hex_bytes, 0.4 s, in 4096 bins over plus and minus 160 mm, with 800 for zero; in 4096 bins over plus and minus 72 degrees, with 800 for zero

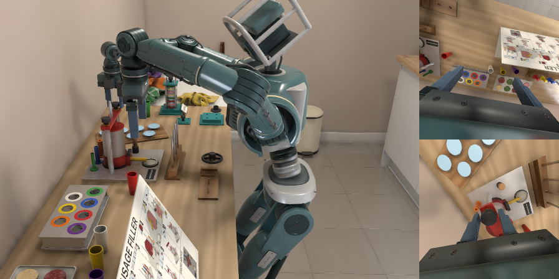R -361 592 1541, -1 100 0, 97 1 -24, 41. L -180 437 1001, 0 100 0, -2 0 -100, 110. Base. Camera 826, 0 43 90, 100 -1 0

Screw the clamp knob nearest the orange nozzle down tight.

7FF7FE8058007F3301A0C800800800800800800000800800800
